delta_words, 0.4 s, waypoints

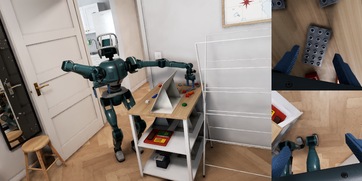R -373 533 1579, 0 100 0, -90 0 -44, 110. L 455 725 1964, -1 100 0, 45 0 -89, 68. Base. Camera 1531, -6 33 94, 99 17 0

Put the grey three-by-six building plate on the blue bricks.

R right 0 L right 0 cw 26 B500500500
